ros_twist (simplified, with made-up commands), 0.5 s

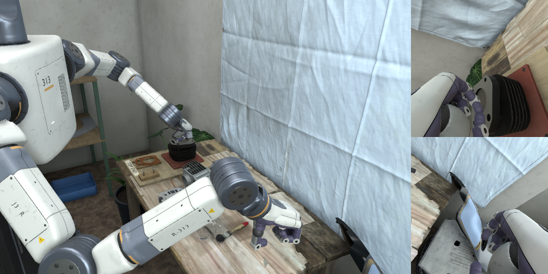R 648 -255 254, 4 1 -100, 92 40 5, 22, tips 16 21 107, 17 73 108, 6 44 74, -10 40 66, -22 39 60. L 389 519 124, -31 35 -88, -66 -75 -6, 0, tips 17 -39 106, 20 -51 108, 7 -43 69, -10 -41 61, -21 -40 55. Base. Camera 499 -807 764, 0 91 -42, 100 -1 0

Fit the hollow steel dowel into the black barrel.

right_twist: {linear: {x: 0.000, y: 0.000, z: 0.000}, angular: {x: 0.00, y: 0.00, z: 0.00}}
right_gripper: {position: 0.023}
right_thumb: {thumb_x: 0.000, thumb_y: 0.000, thumb_z: 0.000}
right_index: {index_x: 0.000, index_y: 0.000, index_z: 0.000}
right_middle: {middle_x: 0.000, middle_y: 0.000, middle_z: 0.000}
right_ring: {ring_x: 0.000, ring_y: 0.000, ring_z: 0.000}
right_little: {little_x: 0.000, little_y: 0.000, little_z: 0.000}
left_twist: {linear: {x: -0.015, y: 0.014, z: 0.000}, angular: {x: -0.38, y: -0.52, z: 0.17}}
left_gripper: {position: 0.000}
left_thumb: {thumb_x: 0.000, thumb_y: 0.000, thumb_z: 0.000}
left_index: {index_x: 0.000, index_y: 0.000, index_z: 0.000}
left_middle: {middle_x: 0.000, middle_y: 0.000, middle_z: 0.000}
left_ring: {ring_x: 0.000, ring_y: 0.000, ring_z: 0.000}
left_little: {little_x: 0.000, little_y: 0.000, little_z: 0.000}
cmd_vel: {linear: {x: 0.000, y: 0.000}, angular: {z: 0.000}}
